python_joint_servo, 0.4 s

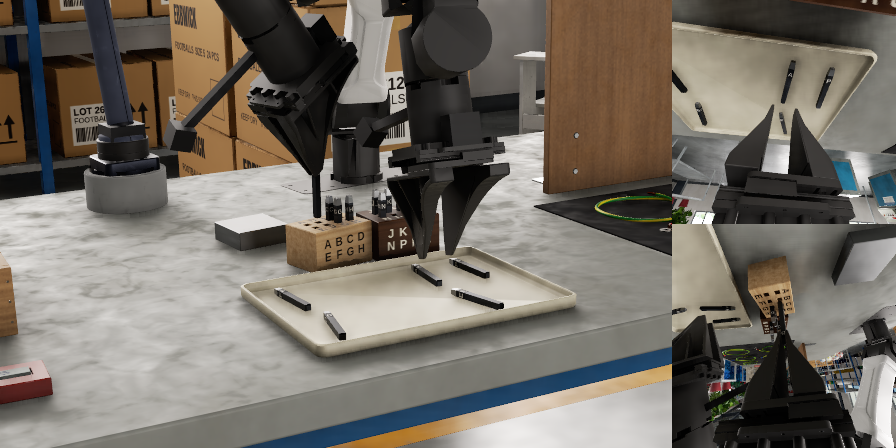R joints 44 29 75 53 63 -47, 359 60 103, -7 57 -82, -99 -12 0, 5. L joints 23 43 63 60 93 12, 491 113 41, 25 -5 -97, 20 98 0, 25. Camera 1297 -476 330, -83 50 -26, 52 85 -3
right.servo_j([0.772, 0.500, 1.316, 0.924, 1.098, -0.824])
right.gripper.move(0.005)
left.servo_j([0.409, 0.748, 1.102, 1.042, 1.623, 0.205])
left.gripper.move(0.025)

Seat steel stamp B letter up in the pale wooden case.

right.servo_j([0.772, 0.500, 1.336, 0.898, 1.098, -0.823])
right.gripper.move(0.000)
left.gripper.move(0.024)
